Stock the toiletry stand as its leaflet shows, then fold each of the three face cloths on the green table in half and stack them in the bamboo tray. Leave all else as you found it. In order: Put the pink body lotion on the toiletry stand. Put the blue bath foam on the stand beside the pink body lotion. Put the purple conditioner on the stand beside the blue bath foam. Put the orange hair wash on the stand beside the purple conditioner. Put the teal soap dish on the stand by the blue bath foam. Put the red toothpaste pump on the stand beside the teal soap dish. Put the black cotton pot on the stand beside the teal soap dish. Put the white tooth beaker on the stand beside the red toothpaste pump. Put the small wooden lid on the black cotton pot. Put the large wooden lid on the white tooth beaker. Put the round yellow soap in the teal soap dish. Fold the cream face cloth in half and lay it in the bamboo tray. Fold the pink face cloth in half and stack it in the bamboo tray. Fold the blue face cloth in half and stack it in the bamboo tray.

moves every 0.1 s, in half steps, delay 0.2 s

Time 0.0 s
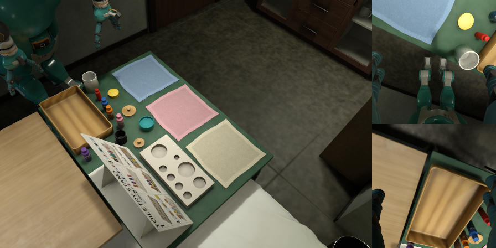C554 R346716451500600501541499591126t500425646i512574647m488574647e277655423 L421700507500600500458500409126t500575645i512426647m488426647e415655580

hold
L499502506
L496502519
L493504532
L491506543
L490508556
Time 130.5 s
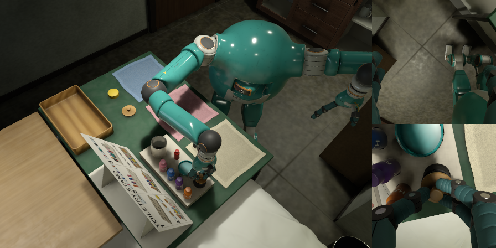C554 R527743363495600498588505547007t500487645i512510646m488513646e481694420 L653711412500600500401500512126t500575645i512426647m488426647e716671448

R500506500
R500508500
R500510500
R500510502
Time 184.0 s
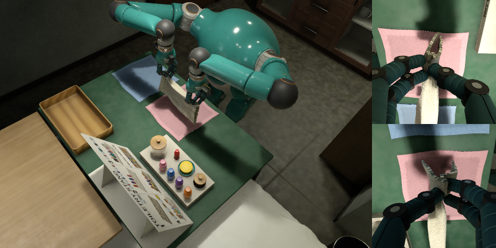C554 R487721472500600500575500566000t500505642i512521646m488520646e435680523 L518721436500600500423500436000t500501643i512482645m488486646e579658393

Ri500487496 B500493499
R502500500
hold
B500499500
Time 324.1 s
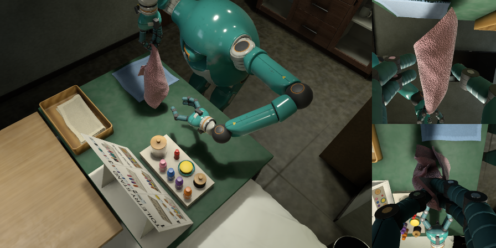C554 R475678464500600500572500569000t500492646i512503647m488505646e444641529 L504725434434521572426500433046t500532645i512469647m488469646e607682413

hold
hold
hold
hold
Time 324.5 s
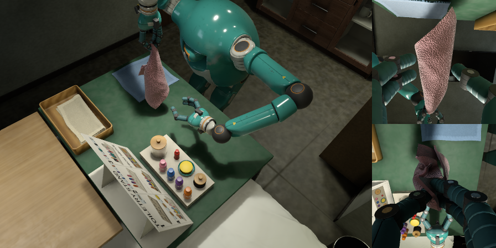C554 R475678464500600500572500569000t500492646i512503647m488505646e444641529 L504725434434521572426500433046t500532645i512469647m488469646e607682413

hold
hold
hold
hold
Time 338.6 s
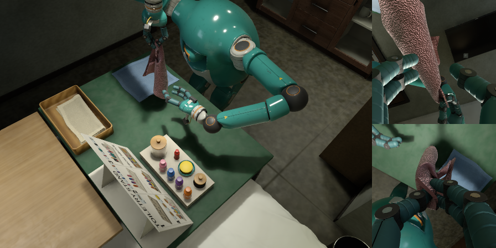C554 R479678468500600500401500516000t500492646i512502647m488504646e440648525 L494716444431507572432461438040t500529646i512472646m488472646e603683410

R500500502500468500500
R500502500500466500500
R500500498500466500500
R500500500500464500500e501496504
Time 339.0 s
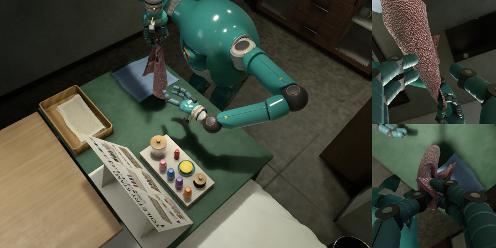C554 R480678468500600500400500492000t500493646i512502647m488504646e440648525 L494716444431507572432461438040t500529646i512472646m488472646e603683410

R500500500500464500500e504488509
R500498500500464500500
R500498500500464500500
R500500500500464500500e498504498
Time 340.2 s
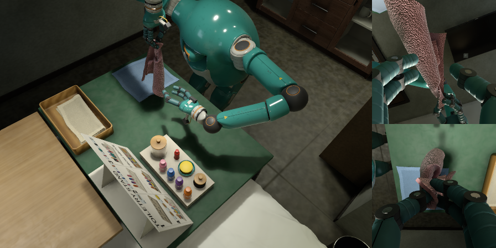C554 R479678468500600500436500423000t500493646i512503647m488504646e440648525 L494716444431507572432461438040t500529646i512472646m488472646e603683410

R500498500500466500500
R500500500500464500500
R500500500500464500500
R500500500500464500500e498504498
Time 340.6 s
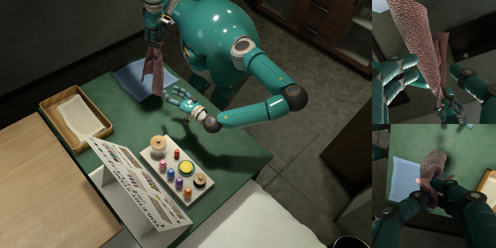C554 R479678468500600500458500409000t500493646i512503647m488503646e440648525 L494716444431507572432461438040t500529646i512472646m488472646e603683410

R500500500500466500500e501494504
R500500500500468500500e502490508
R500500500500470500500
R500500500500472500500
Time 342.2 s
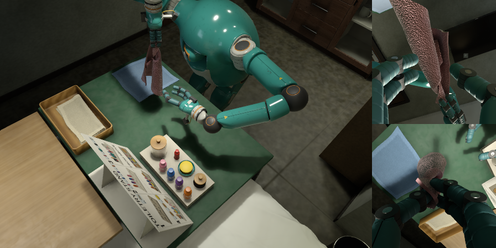C554 R479678468500600500517500401000t500493646i512503647m488503646e439649524 L494716444431507572432461438040t500529646i512472646m488472646e603682410

hold
L496500499500502498500t500495500i500504500m500504500
L489498498501506496500
L483496498501510494500i500504500m500504500
L481496496498510492500t500495499i500504500m500503500
L479494497498512490500t500499500i500502500m500501500
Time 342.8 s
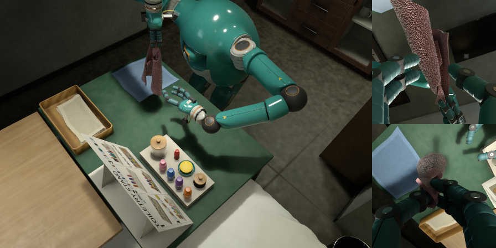C554 R480678468500600500517500401000t500493646i512503647m488503646e439649524 L493715444433508574429463440033t500525646i512475646m488475646e600683409

L477494497500514490500
L472494496499516488500
L468494495499516486500t500501500
L466492495499516486500
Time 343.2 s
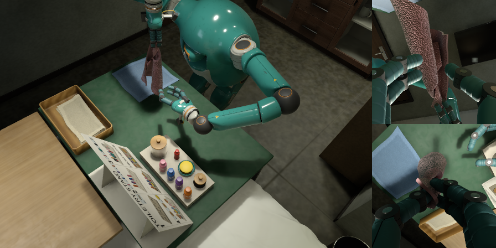C554 R480678468500600500517500401000t500493646i512503647m488503646e439649524 L488715443442513580421467448029t500523645i512477646m488477646e592684406

L466492495499518486500
L468492495499518486500
L468494495499518486500
L467494497499518486500
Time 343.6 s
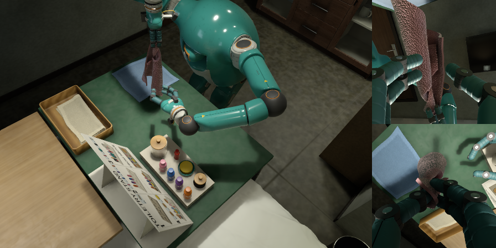C554 R479678468500600500517500401000t500493646i512503647m488503646e439649524 L482713442455520587412476460030t500524645i512477646m488477646e578684404

L466494502499518486500
L463498517497516488500
L465506535498512490500
L471512545e460498505
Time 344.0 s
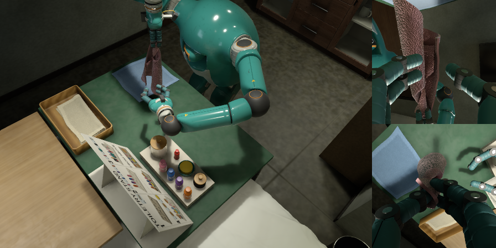C554 R479678468500600500517500401000t500493646i512503647m488503646e439649524 L475712442469525592405485472030t500524645i512477646m488477646e563684404

L479512550502502498500e474498504
L482512547e484498504
L485512542e486504501
L487508534e490500502
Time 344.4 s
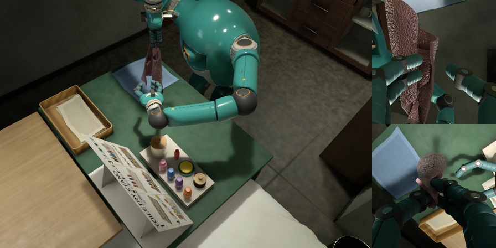C554 R479678468500600500517500401000t500493646i512503647m488503646e439650524 L469714452475526593403488477030t500524645i512477646m488477646e557683405

L490508527e492504500
L493506522e494504499
L496506517e496502499
hold
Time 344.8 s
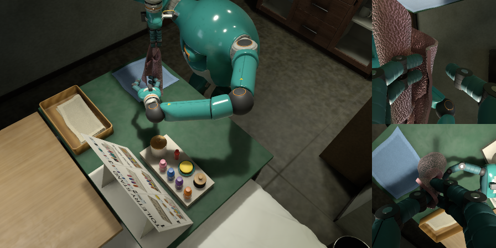C554 R479678468500600500517500401000t500493646i512503647m488503646e440650524 L467716459474526593403488477030t500524645i512477646m488477646e555684405

L498500502
hold
hold
hold
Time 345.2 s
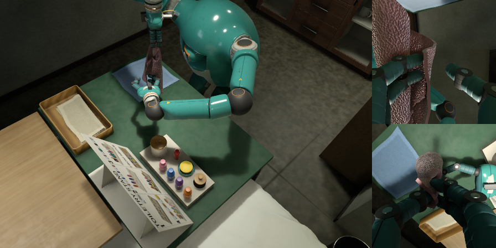C554 R479678468500600500517500401000t500493646i512503647m488503646e440649524 L466717461474526593403488477030t500524645i512477646m488477646e554684405

hold
hold
hold
hold
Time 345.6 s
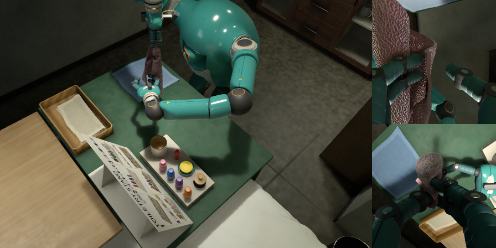C554 R479678468500600500517500401000t500493646i512503647m488503646e439649524 L466716461474526593403488477030t500524645i512477646m488477646e554684405

hold
hold
hold
hold
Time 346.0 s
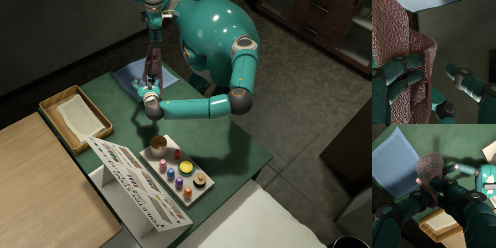C554 R479678468500600500517500401000t500493646i512503647m488503646e439649524 L466716461474526593403488476030t500524645i512477646m488477646e554684405

hold
Lt500496500i500503500m500503500
Lt500495500i500504500m500504500
Li500504500
Lt500495500i500504500m500504500
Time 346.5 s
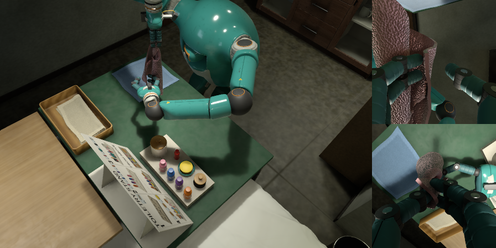C554 R479678468500600500517500401000t500493646i512503647m488503646e440649524 L466716461474526593403488476025t500521645i512479646m488479646e554684405

Lt500495500i500504500m500504500
Lt500495500i500504500m500504500
Lt500495500i500504500m500504500
Lt500495500i500504500m500504500
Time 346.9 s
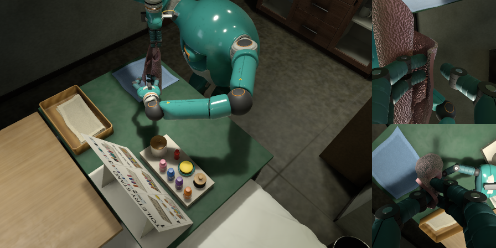C554 R479678468500600500517500401000t500493646i512503647m488503646e440649524 L466716461474526593403488476015t500515645i512484646m488483646e554684405

Lt500495500i500504500m500504500
Lt500495500i500504500m500504500
Lt500495500i500504500m500504500
Lt500495500i500504500m500504500
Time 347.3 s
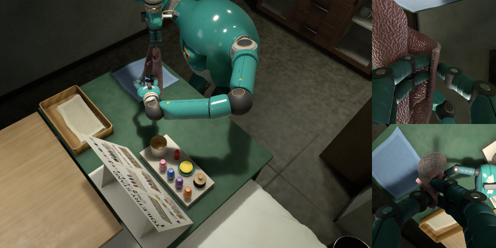C554 R479678468500600500517500401000t500493646i512503647m488503646e440649524 L466716461474526593403488476004t500510645i512488646m488488646e554684405

Lt500495500i500505500m500504500
Lt500495500i500505500m500504500
Lt500495500i500506500m500505500
Lt500498499i500507499m500506500
Li500508498m500507499
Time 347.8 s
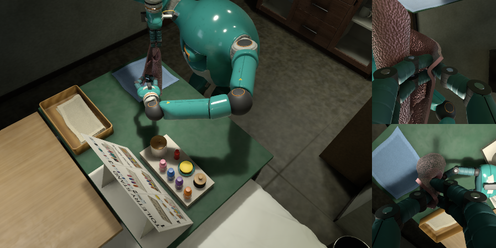C554 R479678468500600500517500401000t500493646i512503647m488503646e439649524 L466716461474526593403488476000t500506647i512491648m488490647e554684405

Li500504498m500508499
Lt500492496i500506497m500505497
Lt500483492i500512494m500511494
Lt500476487i500518491m500516491
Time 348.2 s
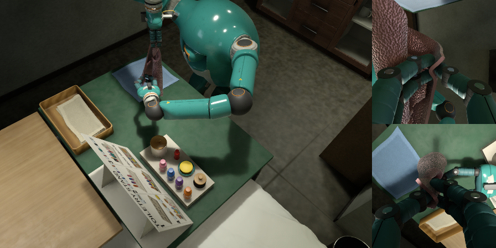C554 R479678468500600500517500401000t500493646i512503647m488503646e439649524 L466716461474526593403488476000t500509647i512493648m488494648e554684405

Lt500475486i500519491m500518491
hold
hold
hold
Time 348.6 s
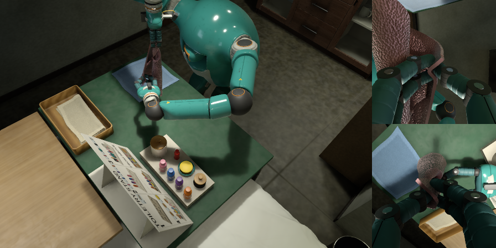C554 R479678468500600500517500401000t500493646i512503647m488503646e439649524 L466716461474526593403488476000t500506646i512494647m488494647e554684405

hold
hold
hold
hold
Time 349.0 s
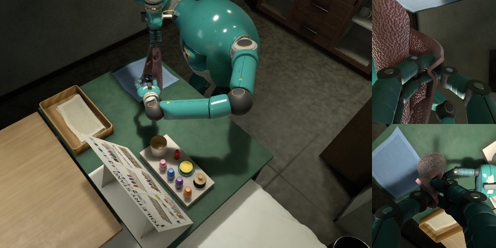C554 R479678468500600500517500401000t500493646i512503647m488503646e439649524 L466716461474526593403488476000t500506646i512494647m488494647e554684405

hold
hold
hold
hold
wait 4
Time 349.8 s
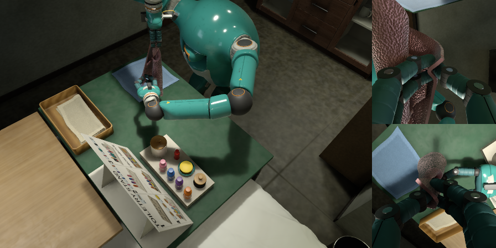C554 R479678468500600500517500401000t500493646i512503647m488503646e439649524 L466716461474526593403488476000t500506646i512494647m488494647e554684405

L501498496498500500500
R498500502500498500500 L502496491496500499500
L505494485493500495500
R497500505500496500500 L506490480490502494500
R497500505500496500500 L509486475486502493500
R495502507500496500500 L510484471484502491500
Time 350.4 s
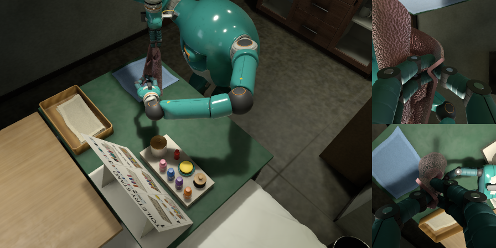C554 R479678469500600500518500402000t500493646i512503647m488503646e439650525 L467716458475530592403489477000t500506646i512494647m488494647e555682405

R495502507500494500500 L511482469481502490500
R494500508500494500500 L511480467481502488500
R494500508500494500500 L511478467479502488500
R494502508500494500500 L511478467479504488500
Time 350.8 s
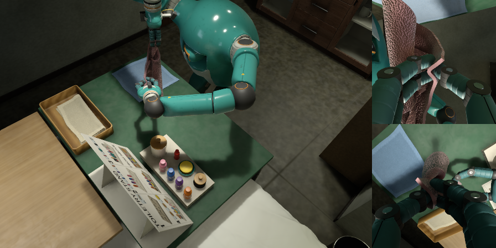C554 R478678470500600500522500402000t500493646i512503647m488503646e438650526 L469713452479543588402493480000t500506646i512494647m488494647e556675407

R495502507500494500500 L509480467479504490500
R495502507500494500500 L508480472477504491500
R495502507500494500500 L507478476477504491500
R495502507500494500500 L506478480479502490500
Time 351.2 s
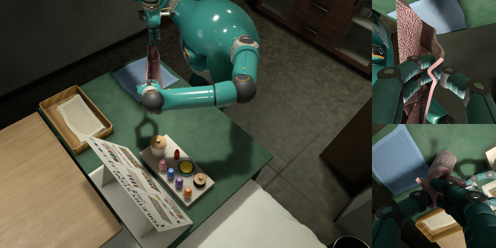C554 R477678472500600500526500403000t500493646i512503647m488503646e436651527 L471708445484557581402497483000t500506646i512494647m488494647e554669409

R495502505 L502478483478502493500e489466517
R495502505500496500500 L501476487476504495500e490464519
R495502507500494500500 L502474489474504496500e492466518
R495504507500494500500 L502472489472506496500e488466519
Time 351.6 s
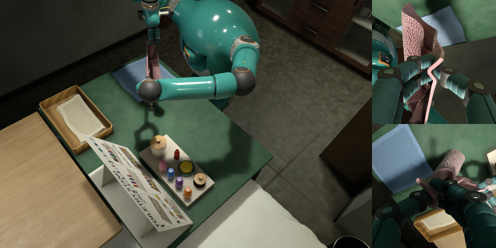C554 R476679473500600500529500404000t500493646i512503647m488503646e435652528 L472704440489571570401500485000t500506646i512494647m488494647e552662412

R495506505500496500500 L502468489470506496500e489462523
R495506505500496500500 L502468489468506495500
R495506507500494500500 L502468491466506495500
R495504507 L500466492467506497500
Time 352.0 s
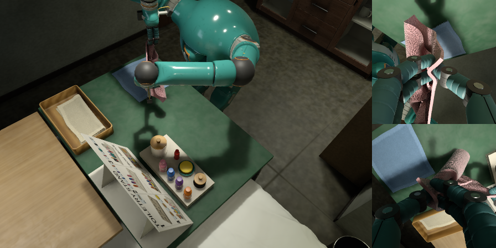C554 R475680474500600500533500405000t500493646i512503647m488503646e433653529 L473698437494584554401500488000t500506646i512494647m488494647e550655417

R495504505500496500500 L500466492467506497500
R497506505500496500500 L500466492469506497500
R497506505500496500500 L501468494469506499500
R495504505500496500500 L501472494471506498500
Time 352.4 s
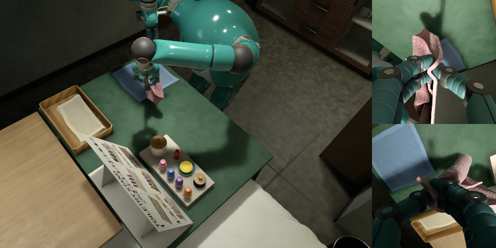C554 R474681476500600500536500407000t500493646i512503647m488503646e432654530 L473691435498595532400500493000t500506646i512494647m488494647e548647422

R495504505502496500500 L501474496473506498500
R497504505502496500500 L501476496475506498500
R498504502 L501480496479504499500e496488511
R498504502500498500500 L501484496484502500500e497496505
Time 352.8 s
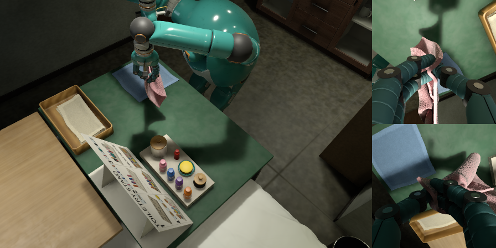C554 R473682477500600500539500408000t500493646i512503647m488504646e431655531 L473685433499599512400500498000t500506646i512494647m488494647e547642427

L499490496488502501500
L500494498492502500500
hold
hold
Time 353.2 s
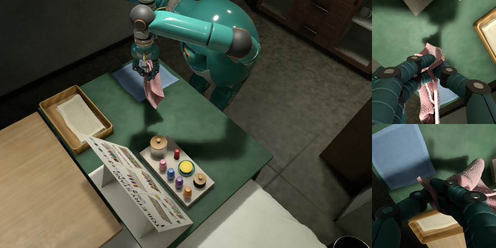C554 R473683477501600500540500408000t500493646i512503647m488504646e431655531 L473682432499600501400499500000t500506646i512494647m488494647e546641429

R498500502
hold
hold
hold
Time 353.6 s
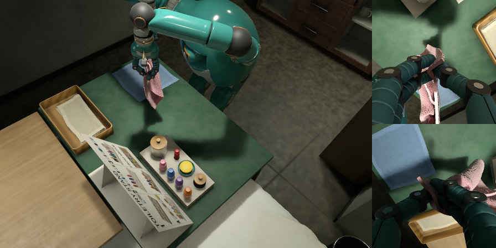C554 R473683477501600500540500408000t500493646i512503647m488504646e430655531 L473682432500600500400500500000t500506646i512494647m488494647e546641429

hold
hold
hold
hold
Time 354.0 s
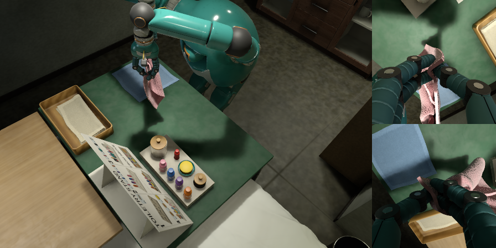C554 R473683477501600500540500408000t500493646i512503647m488504646e430655531 L473682432500600500400500500000t500506646i512494647m488494647e546641429

hold
Rt500518490i500486492m500489494
Rt500502496i500502497m500503499
Rt500483500i500520500m500520501
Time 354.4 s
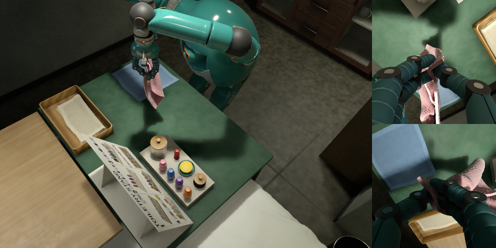C554 R473683477501600500540500408000t500493646i512503647m488504646e430655531 L473682432500600500400500500000t500506646i512494647m488494647e546641429

Rt500476500i500526499m500525501
Rt500474501i500526500m500523500
Rt500487500i500514500m500512500
Rt500496500i500505500m500504500
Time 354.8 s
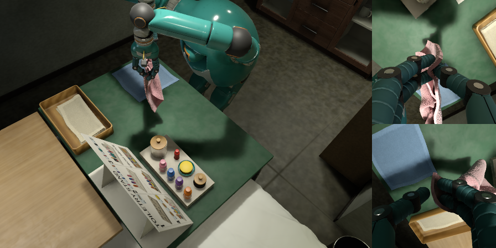C554 R473683477500600500540500408029t500476645i512522647m488523647e430655531 L473682432500600500400500500000t500506646i512494647m488494647e546641429

hold
hold
hold
hold
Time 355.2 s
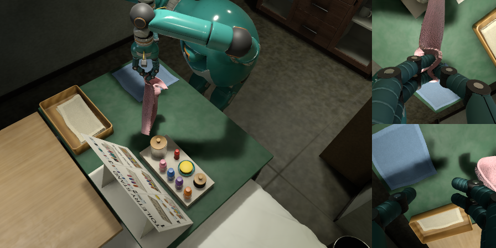C554 R473683477500600500540500408045t500468645i512531646m488530646e430655531 L473682432500600500400500500000t500506646i512494647m488494647e546641429

L500496500
R501500504 L500494500
R500498508500502500500 L498490502
R498496517500506500500e496488519 L498486502
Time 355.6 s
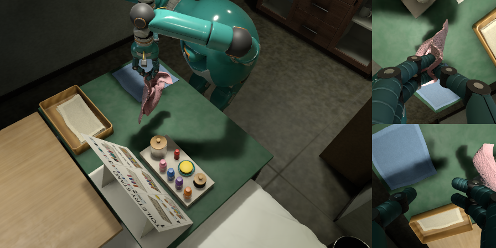C554 R473683477500600500540500408045t500468645i512531646m488530646e430655531 L473682432500600500400500500000t500506646i512494647m488494647e546641429

R496492528500508500500e492490527 L498484502
R495492534500512500500e490492529 L499484504
R493494534500514500500 L497484505
R495492532500514500500 L497486503
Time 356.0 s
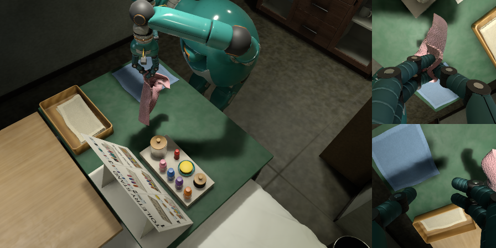C554 R472681482500600500536500407045t500468645i512531646m488530646e429653536 L473679433500600500400500500000t500506646i512494647m488494647e546640430

R494494526500516500500 L498488500
R492496518500516500500 L500490500
R492500512500516500500 L500492500
R494502508500518500500
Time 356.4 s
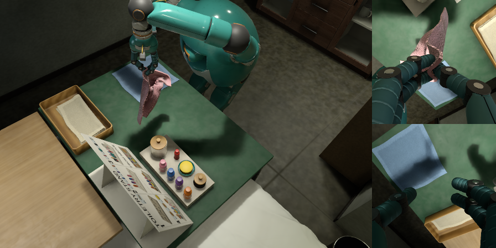C554 R471680488500600500524500403045t500468645i512531646m488530646e427652542 L472676433500600500400500500000t500506646i512494647m488494647e544639431

R493502506500520498500 L500498500
R493502506500522498500
R491504506500524498500
R491504504498526498500
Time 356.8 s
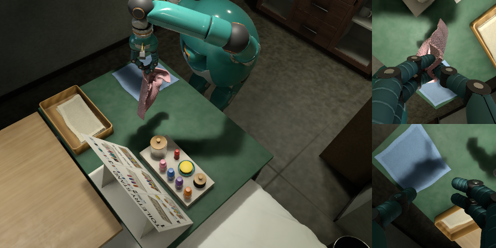C554 R469680490501600499511499401045t500468645i512531646m488530646e426652544 L473675433500600500400500500000t500506646i512494647m488494647e544639432

R490506502497526497500
R492506502499528496500e496496519
R493506504499528496500
R493506504497530497500
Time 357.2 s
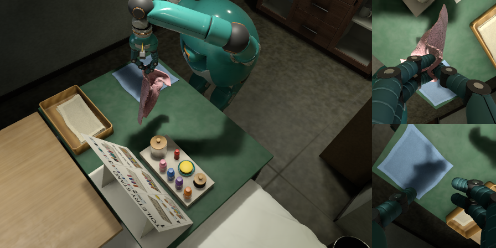C554 R467682490502600498492498400045t500468645i512531646m488530646e425652548 L473675433500600500400500500000t500506646i512494647m488494647e544639432

R490508502497530497500
R490508500497530497500
R492508500499532494500
R492508500498532492500
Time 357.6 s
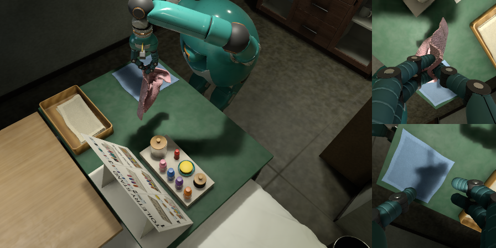C554 R466683491504600495470497405045t500468645i512531646m488530646e424653552 L473675433500600500400500500000t500506646i512494647m488494647e544639431

R492508500499530494500
R492508500497530495500
R494508499499530494500e497498521
R494510499498530492500
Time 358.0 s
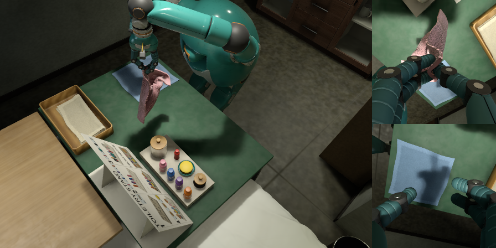C554 R464685491507599493448497414045t500468645i512531646m488530646e422654555 L472675433500600500400500500000t500506646i512494647m488494647e544639431

R494508499498530492500
R492508500498530492500
R492508500499528494500
R494508499498528492500
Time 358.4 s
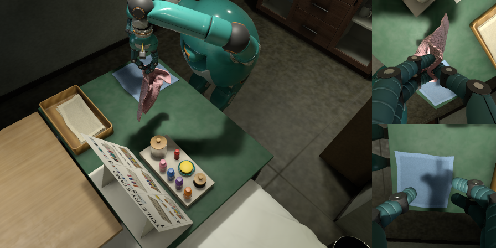C554 R463687491510599489430500428045t500468645i512531646m488530646e421654559 L473675433500600500400500500000t500506646i512494647m488494647e544639431

R493508497500528492500
R493508497500528490500
R493510497498530490500
R491512498497532488500e497504523
